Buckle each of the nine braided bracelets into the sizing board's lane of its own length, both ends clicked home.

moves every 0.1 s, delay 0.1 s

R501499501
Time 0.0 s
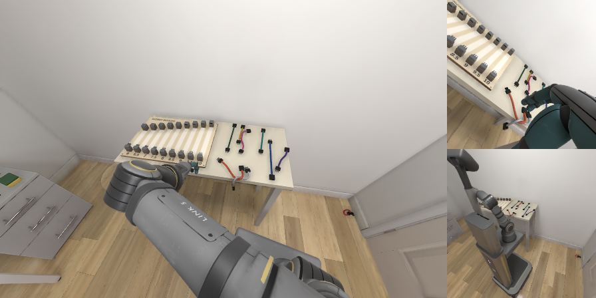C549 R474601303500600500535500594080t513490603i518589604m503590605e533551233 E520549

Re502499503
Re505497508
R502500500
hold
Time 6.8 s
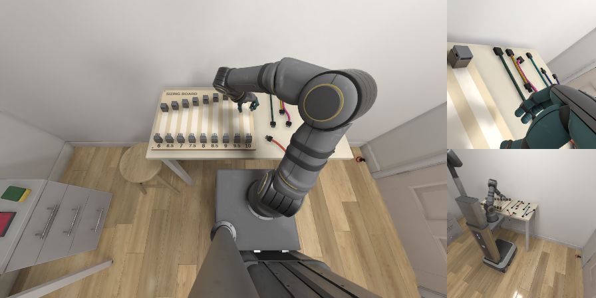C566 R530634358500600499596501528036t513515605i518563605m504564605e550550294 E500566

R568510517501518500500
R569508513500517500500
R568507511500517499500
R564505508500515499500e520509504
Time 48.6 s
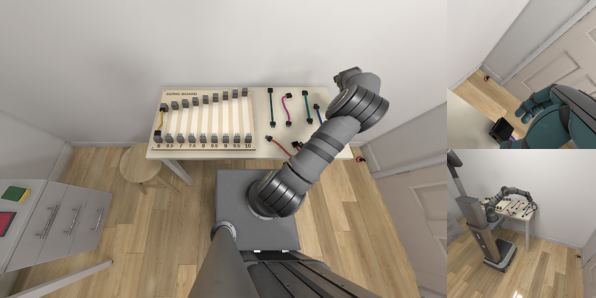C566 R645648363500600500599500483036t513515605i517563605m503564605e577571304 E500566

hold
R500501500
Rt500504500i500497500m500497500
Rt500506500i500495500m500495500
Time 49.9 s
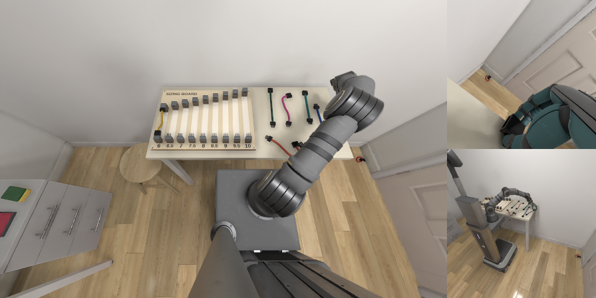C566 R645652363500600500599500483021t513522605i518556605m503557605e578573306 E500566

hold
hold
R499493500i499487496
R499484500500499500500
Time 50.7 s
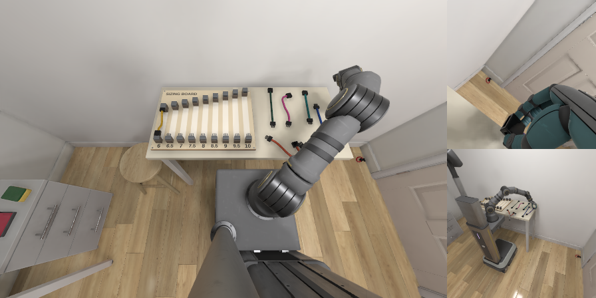C566 R643643363500600500599500487020t513523604i518556605m503557605e576568303 E500566

R472437506500478500500e483468471
R467441509500476500500
R462447512499476500500
R458453515499476500500
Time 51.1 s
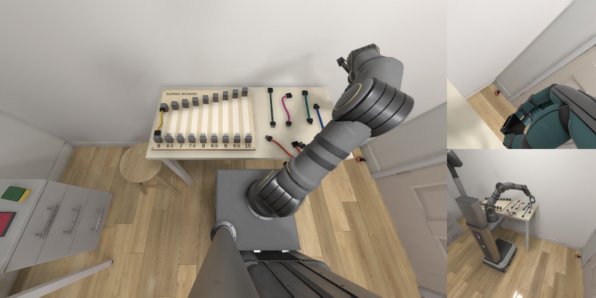C566 R635622365500600501599500511020t513523604i518556605m503557605e570557294 E500566

R453459518499476501500
R449463520500475501500
R444469522500475501500
R440474523500476500500
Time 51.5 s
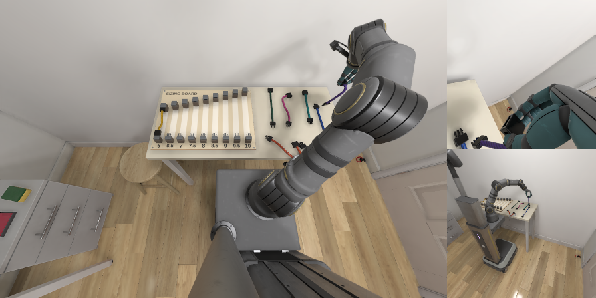C566 R619607371500600500592500539020t513523604i518556605m503557605e563551288 E500566

R437480522500477500500
R434484521500477500500
R432488519500477501500
R431492517500477501500
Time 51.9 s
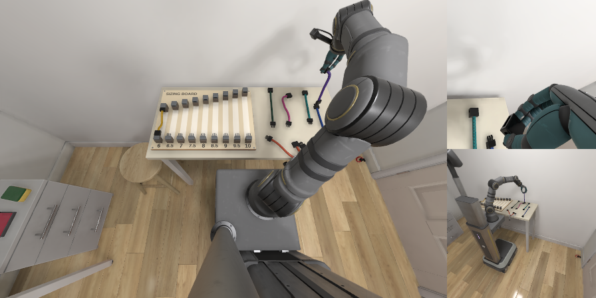C566 R601600378501600500580500560020t513523604i518556605m503557605e557548285 E500566

R431495514500478501500
R430497511500478501500t501518495m501492497
R429499508500478500500
R429501505500477500500
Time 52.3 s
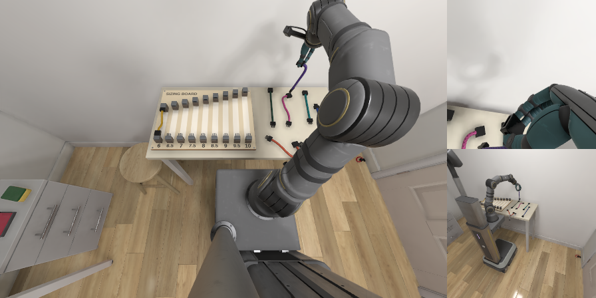C566 R578597383500600500561500579020t513523604i518556605m503557605e552546283 E500566

R429502501500477500500e492497494
R430503498500477501500
R430504494500476501500
R430505492500476501500
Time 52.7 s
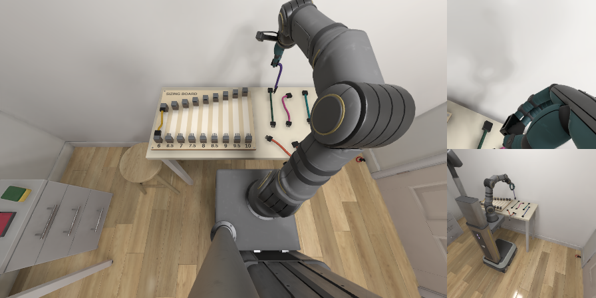C566 R550598385501600500534500594021t513523605i518556605m504556605e549545281 E500566

R431506489500476500500
R433507486500476500500
R435508484500475501500
R436508481499475501500
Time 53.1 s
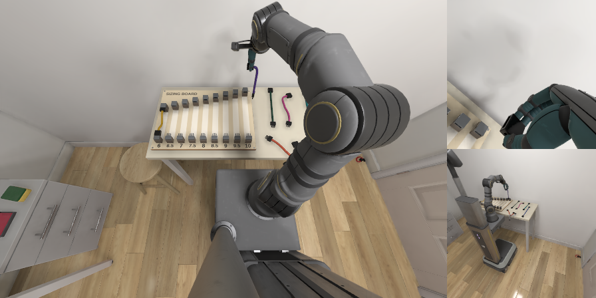C566 R526600381501600500506500600021t513523605i518556605m504556605e545544279 E500566

R438509479499475501500
R439510477500476500500
R441511475500476501500
R443513473500476501500
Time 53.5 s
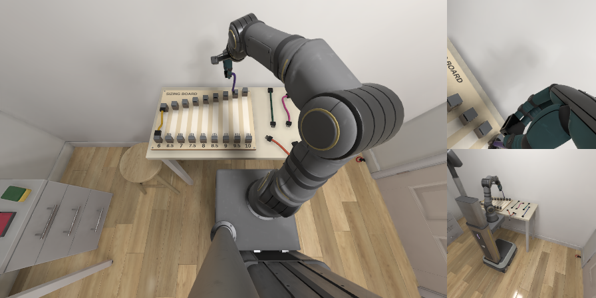C566 R505603374500600500477500597021t513523605i518556605m504556605e543544278 E500566

R445515471500475501500
R447517469500476500500e502502509
R453519469500477500500e504503511
R460519472500480500500e504503512
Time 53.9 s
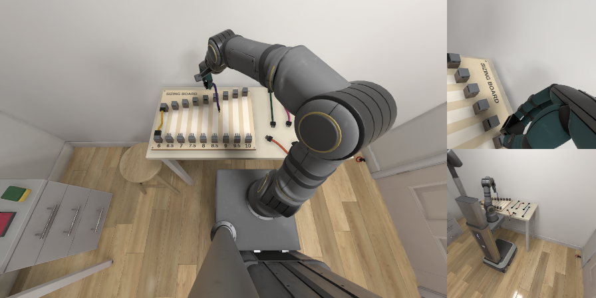C566 R485608365500600500450500587021t513523605i518556605m504556605e542544279 E500566

R471516478500485501500
R481512485499490501500
R491507492
R496504496
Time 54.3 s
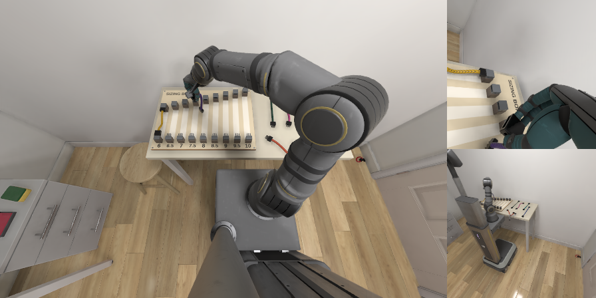C566 R473614356500600500434500575021t513523605i518556605m504556605e543545282 E500566

R495501497500498500500
R489500494500496500500
R478502489500491500500
R468506483500486501500
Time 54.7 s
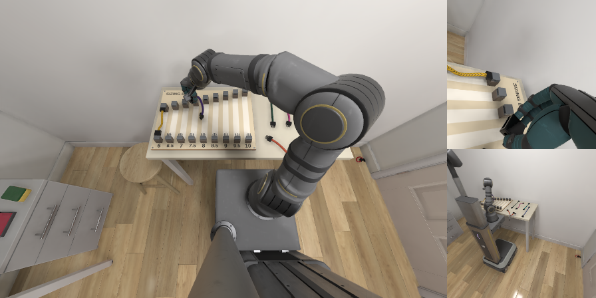C566 R471615355500600500432500573021t513522605i518556605m504556605e543545283 E500566

R463511481500481501500
R464514481500478501500
R468518483500476501500
R472520484500476501500
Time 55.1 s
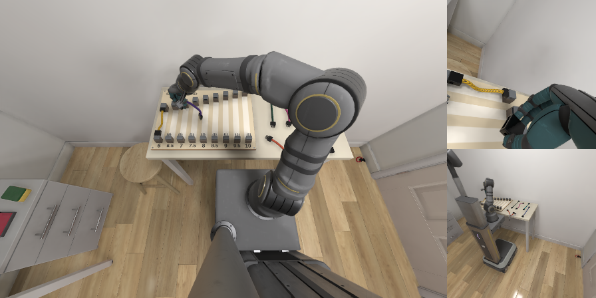C566 R461617349500600500421500561021t513522605i518556605m504556605e542548291 E500566

R475523485500476501500
R477525486500476500500
R480529486500476500500
R482531487500477500500
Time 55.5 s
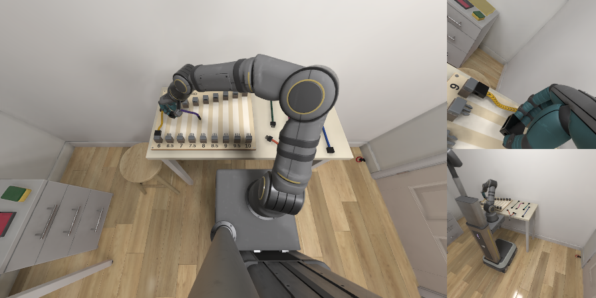C566 R451625344499600500407499536021t513522605i518556605m504556605e542555302 E500566

R486533487499479501500
R488533488499482501500
R492528490500487501500
R495520493500491501500
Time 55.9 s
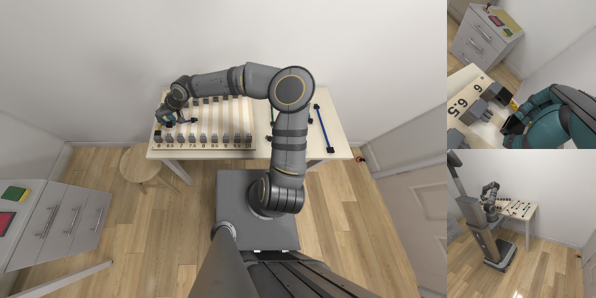C566 R444637339499600499400499508021t513522605i518556605m504556605e540565313 E500566

R499511496t502519494m500493498
R500504498500498500500
hold
hold
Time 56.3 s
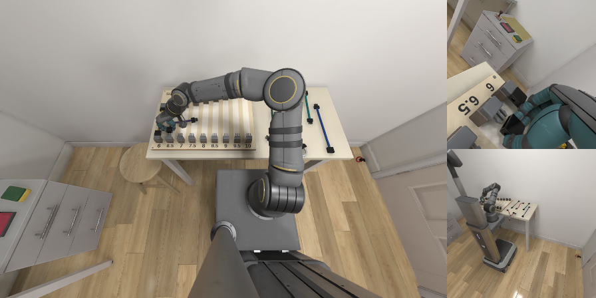C566 R443642337499600499400499500021t513523605i518556605m504556605e539568316 E500566

hold
hold
hold
R502499500
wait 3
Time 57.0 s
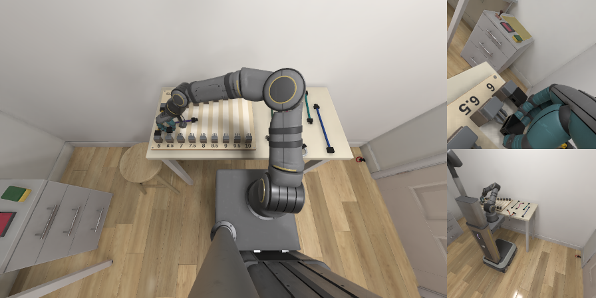C566 R443642337499600499400499500020t513523605i518556605m504556605e539568316 E500566

R501500498501500500500t503522492i499486495m500492497
R501500494t503526490i499483494m500491496
R501500490502501501500
R500499488501501501500t503526490
R501500488501502500500
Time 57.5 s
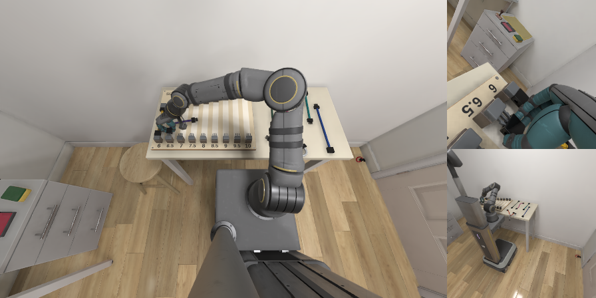C566 R443642335499600500400499500020t513523604i517556605m503556605e539567315 E500566

R502500488500503500500
R503500488500504500500
R504499487499504500500
R504499485499504500500
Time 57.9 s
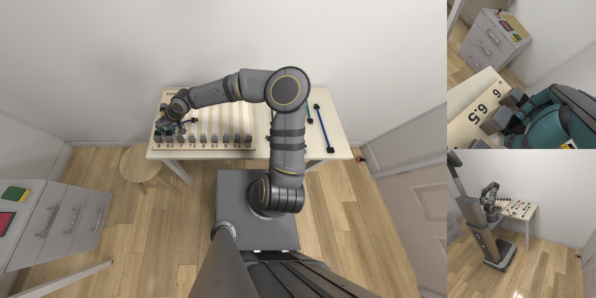C566 R443642332498600501400498503020t511524604i516556605m503557605e539563312 E500566

R504499485499503500500
R504499488t508524491i501481493m501488495
R503500490t507525490m501489496
hold
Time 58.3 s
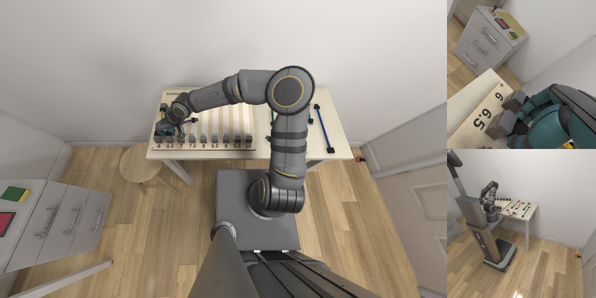C566 R444642329498600501400498508020t508525604i516557605m503559605e538560308 E500566

hold
hold
R501500496
R500500499
R499500502
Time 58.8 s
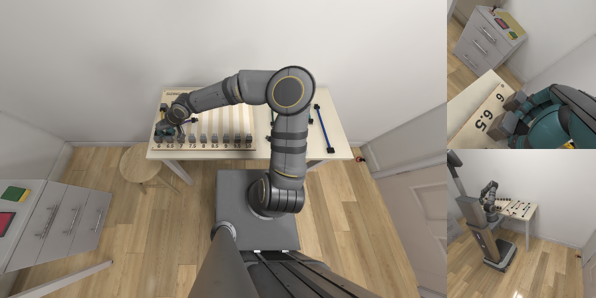C566 R444642329498600501400498508020t507526603i518557606m503559606e538560308 E500566

R499500503
Ri498482494
hold
R500499501
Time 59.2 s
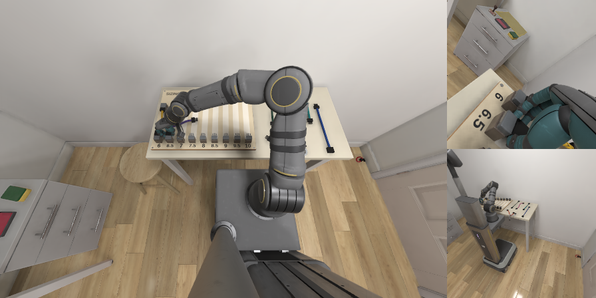C566 R443643330498600501400498508020t509524604i519556605m503558605e537561310 E500566

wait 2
Rt504520493i500487496m500493498
Rt501507498i500496499m500497499
Rt500499500i500501500m500501500
Rt500499500i499502500
Rt500499500i499502500m500502500
Rt500499500i500502500m500503500
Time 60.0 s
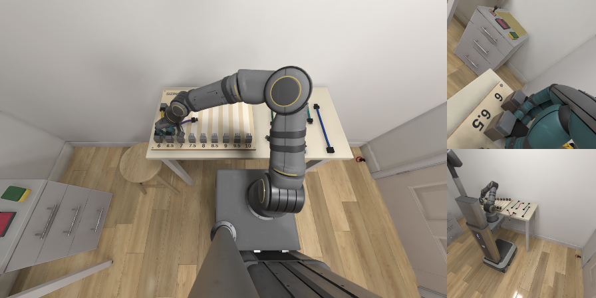C566 R443642330498600501400498507024t509522604i518558605m503559605e538562310 E500566

Rt500498500i500503500m500504500
Rt500497500i500502500m500502500
R501499500500501500500t500497500
R500496500500503500500t502495500i500503500m500503500
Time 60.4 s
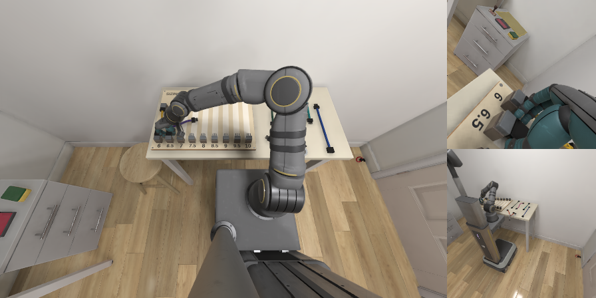C566 R443642330498600501400498508029t509519604i517561605m503561605e537562310 E500566

R500493500500505500500t503496500
R502489501500510500500m500502500
R503487502500515499500t502499500
R505487503500520499500
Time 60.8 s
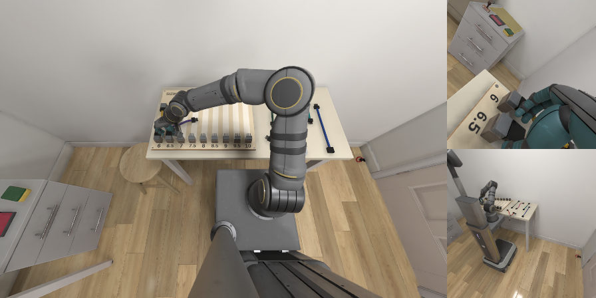C566 R443640330499600501401499515036t511515604i517563605m503564605e537559307 E500566

R507488505500523500500
R510490508500525500500
R512491511500525500500
R514494514500524500500
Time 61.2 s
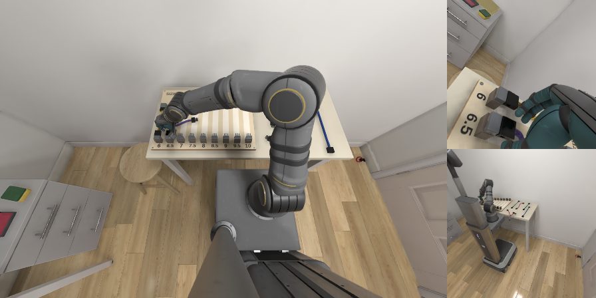C566 R445637332499600501409499541036t512515604i517563605m503564605e533552296 E500566

R517496517500524500500
R520497519500524500500
R521498520500525500500
R522499520500525500500
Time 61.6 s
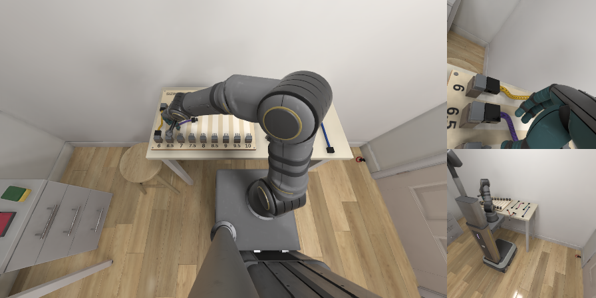C566 R451635338500600501424499565036t512515604i517563605m503564605e530548287 E500566

R522500521500525500500
R523500522500525500500
R524500523500524500500
R524500523500524500500
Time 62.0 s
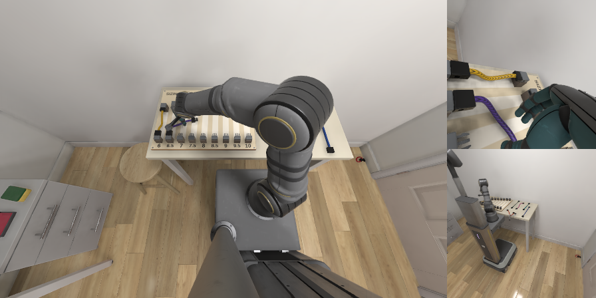C566 R458635345500600500446499584036t512515604i517563605m503564605e528547283 E500566

R523501522500524500500
R522501521500523500500
R519501519500520500500
R515501514500515500500e500502506
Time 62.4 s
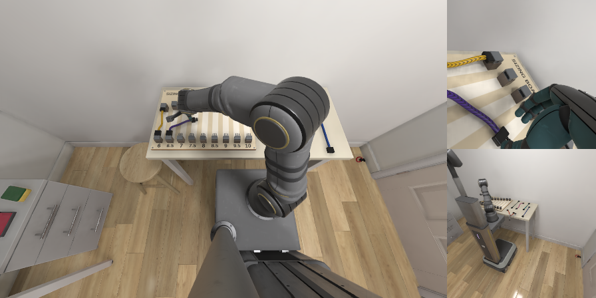C566 R466636352499600500472500596036t512515604i517563605m503564605e526547283 E500566

R511501510500510499500
hold
R502499502500502500500
hold
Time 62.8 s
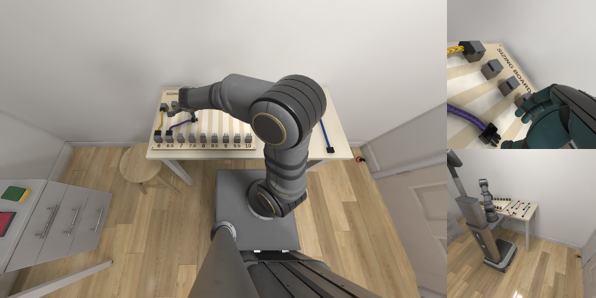C566 R469636355500600500483500599036t512515604i517563605m503564605e526548285 E500566

R501499500
hold
R501501501
R499506500
R497513500
R494524499
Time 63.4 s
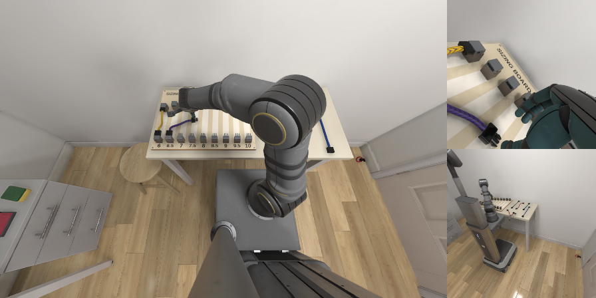C566 R469637355500600500483500599036t512515604i517563605m503564605e526548285 E500566

R492532499499501500500
R493530499
R496523499
R499513499
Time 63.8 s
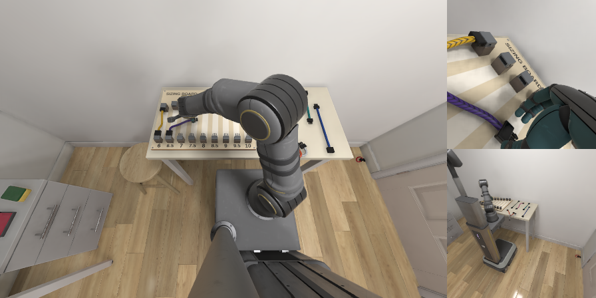C566 R467644355500600500483500599036t512515604i517563605m503564605e521551289 E500566

hold
hold
Rt500503500i500497500m500497500
Rt500505500i500495500m500495500
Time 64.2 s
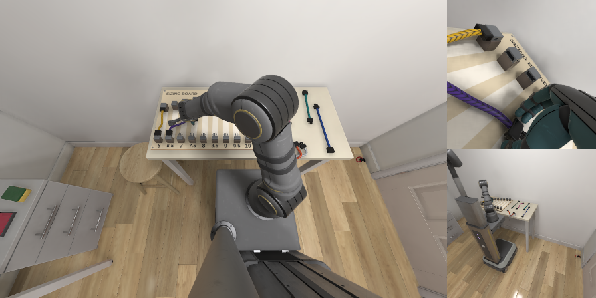C566 R466649355500600499484500599036t512515604i517564605m503564605e519552290 E500566

Rm500495500
Rt500504500i500494500m500495500
Rt500503500i500494500m500495500
Rt500503500i500494500m500495500
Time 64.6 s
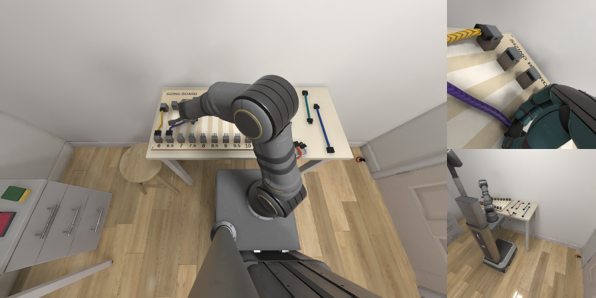C566 R466649355500600500484500599025t512520604i517559606m503558605e519552290 E500566

Rt500499500i500494500m500499500
Rt500501500i500497499
Rt501508498i500494498m500497499
Rt502516496i500491497m500495498
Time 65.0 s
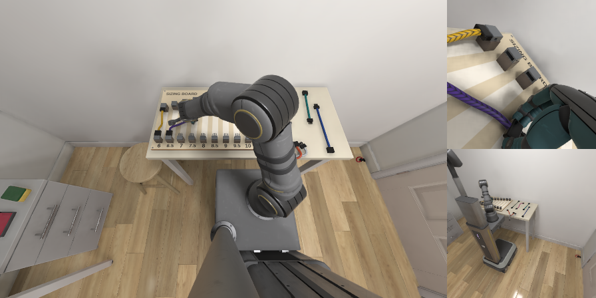C566 R466649355500600500484500599024t512519604i518556606m503557605e519552290 E500566

Rt502520494i500488496m500493497
hold
Ri499487496
Ri499488496
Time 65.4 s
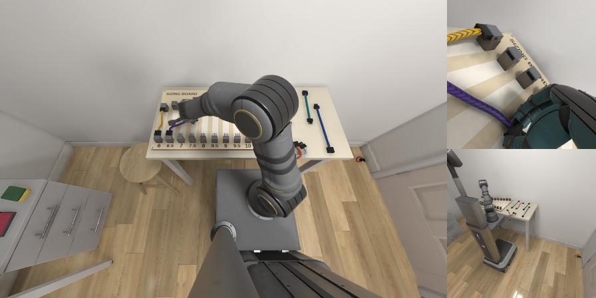C566 R466649355500600499484500599021t513522604i518555605m503555605e519552290 E500566

hold
hold
R501496501500498500500
R501493501500495500500
R499488502500490500500
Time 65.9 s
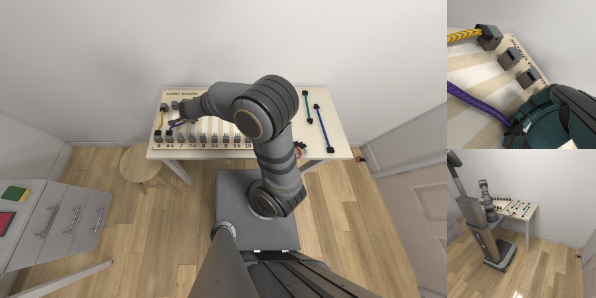C566 R466649355500600499483501598021t513522604i518555605m503555605e520552290 E500566

R498486502500485500500
R497486502500481500500
R497487502500478500500
R495488502500477500500
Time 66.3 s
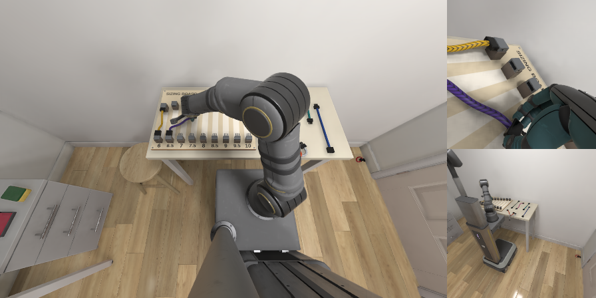C566 R465644355501600499466501594021t513522604i518555605m503555605e523551289 E500566

R494489503500476501500
R492492504500477501500
R491494505500477500500
R488496505500476500500
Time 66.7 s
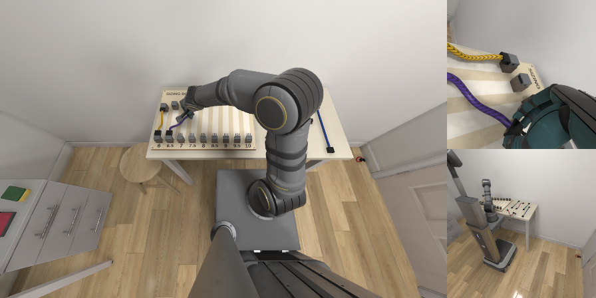C566 R463641356500600500442500581021t513522604i518555605m503555605e529550292 E500566

R487498506500476500500
R486499506500476501500
R485499507500476501500
R484500507500476500500
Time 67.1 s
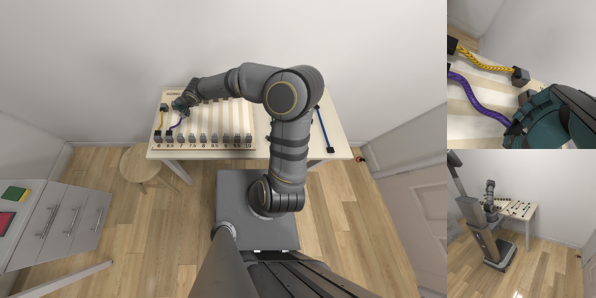C566 R458641358501600500421501562021t513522604i518555605m503555605e535555302 E500566

R483501507500476500500
R483502507500477500500
R482502507500477501500
R482502507500477501500
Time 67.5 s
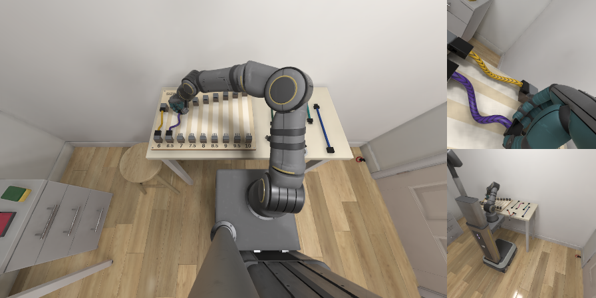C566 R453641360501600500409501541021t513522604i518555605m503555605e539565313 E500566

R482502507500477501500
R483503506500479500500
R486503506500481500500
R489502504500486500500
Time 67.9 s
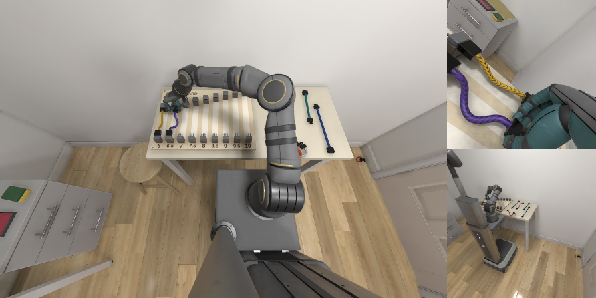C566 R446642362500600500401500512021t513522604i518555605m503555605e538577322 E500566

R493501503500491501500
hold
R499500500501498500500
hold
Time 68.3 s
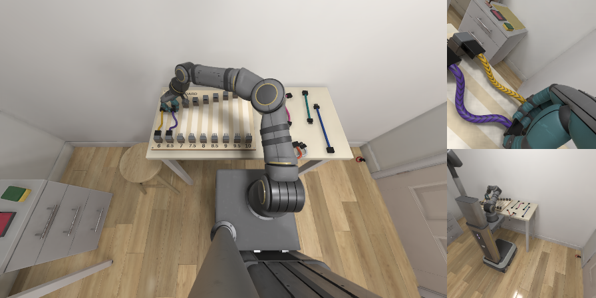C566 R443642363500600500400500502021t513522604i518555605m503555605e535583324 E500566

hold
hold
R501499503t502524492i499484495m501492498
R501498506499501500500t502526490i499483494m501492497
R500498510i499482494m501491497
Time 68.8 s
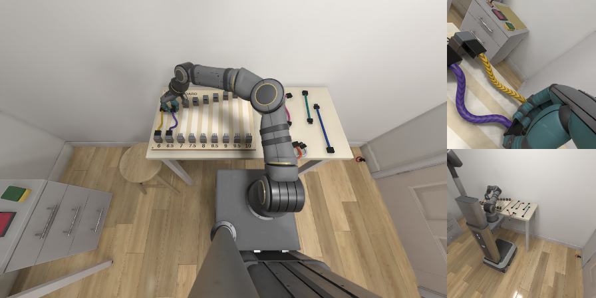C566 R443643363500600501400500501020t513522604i518555605m503555605e534583324 E500566

R501498512499500500500t502526490
R501499512500499500500
R502500511500497500500
R502499511500497500500
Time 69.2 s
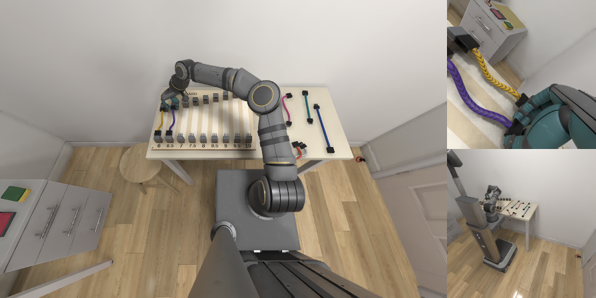C566 R443642367501600500400501501020t512522604i517555606m504556605e532585325 E500566

R503499512501496501500
R504499514501497501500
R505500514501497500500
hold
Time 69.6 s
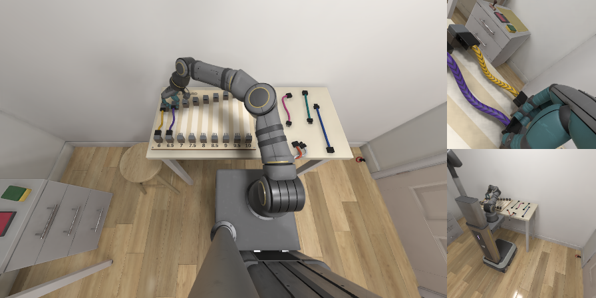C566 R443642369500600499400500496020t516523604i517555606m504555605e531588326 E500566

Rt498525491i500481493
hold
R504500509
hold
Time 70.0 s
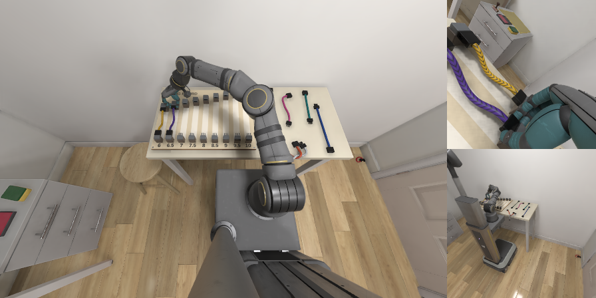C566 R443642371500600499400500494019t520523604i519556606m504555605e530589326 E500566

hold
R503500505
R502500502
R501500499
R501500497
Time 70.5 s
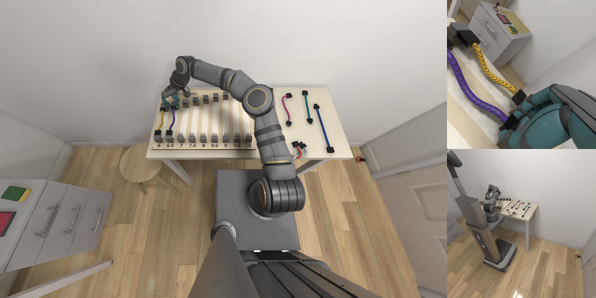C566 R443642370500600500400500494019t520523604i520556606m504555605e530589326 E500566

R501500498
hold
R501500499
hold
hold
